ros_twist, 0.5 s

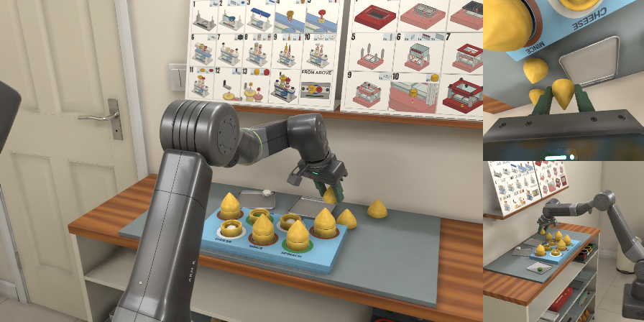R 732 -266 900, 40 -26 -88, 55 84 0, 40. Base. Camera -307 -278 1385, 91 22 -35, 22 -98 -4

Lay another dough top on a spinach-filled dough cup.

twist: {linear: {x: -0.097, y: 0.219, z: 0.019}, angular: {x: 0.01, y: 0.00, z: 0.44}}
gripper: {position: 0.038}
cmd_vel: {linear: {x: 0.000, y: 0.000}, angular: {z: 0.000}}
